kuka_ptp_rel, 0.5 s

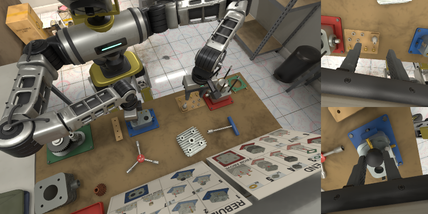R joints 96 20 -103 124 -92 78 33, 288 -29 99, 0 0 -100, -94 33 0, 32. L joints 116 59 -109 122 103 -87 -135, 362 226 192, 0 0 -100, -27 -96 0, 50. Torso joints 392. Base. Camera 590 -49 736, -40 21 -89, 47 88 -1

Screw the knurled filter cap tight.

R: PTP_REL {A1 0.56, A2 -0.06, A3 -0.12, A4 0.18, A5 0.45, A6 -0.19, A7 62.84}
R: GRIP(0.7)
L: PTP_REL {A1 0.23, A2 0.01, A3 0.14, A4 -0.04, A5 0.27, A6 -0.23, A7 -0.03}
SET_torso({t1 -1.9})
